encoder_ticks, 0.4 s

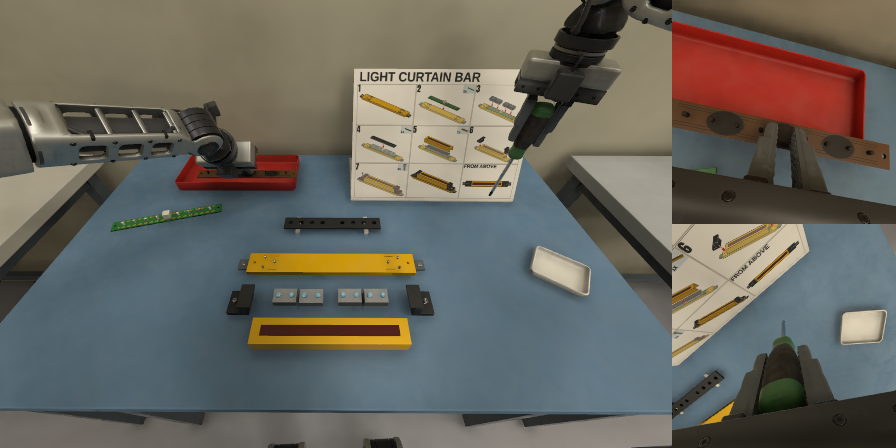R joints 105 50 -98 70 -82 96 -132, 526 -361 227, 0 0 -100, -48 -88 0, 29. L joints 93 33 -115 76 65 -42 -121, 649 200 82, 60 -3 -80, -5 -100 1, 15. Torso joints 459. Base. Head -2 49. Camera 119 -4 469, 66 -3 -75, -4 -100 0
3238,2618,934,2841,1113,3145,550,29,3103,2421,735,2916,2783,1572,675,15,459,0,0,2048,2021,2602

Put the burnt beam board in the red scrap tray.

3237,2619,934,2842,1113,3144,550,19,3032,2363,785,2643,2973,1633,382,0,460,0,0,2048,2020,2602
